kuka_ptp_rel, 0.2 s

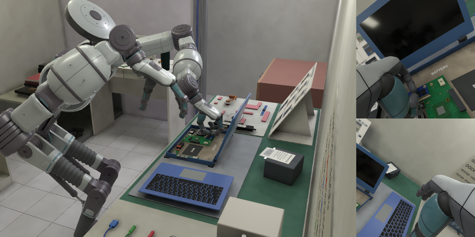R joints 138 92 -64 118 -97 94 -143, 560 -536 311, 1 0 -100, 97 -25 1, 119, tips 21 -14 152, 30 130 154, 6 130 155. L joints 140 18 -109 109 56 -67 91, 719 -146 19, 4 -2 -100, -97 22 -4, 0, tips 24 -46 132, 27 -70 135, 9 -54 93. Torso joints 280. Base. Camera 717 -1581 754, -9 91 -41, 100 10 -1

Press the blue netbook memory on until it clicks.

R: PTP_REL {A1 -0.05, A2 -0.08, A3 -0.05, A4 -0.10, A5 -0.05, A6 -0.04, A7 -0.02}
L: PTP_REL {A1 -0.48, A2 -0.23, A3 -0.24, A4 -0.41, A5 -0.19, A6 0.00, A7 -0.20}
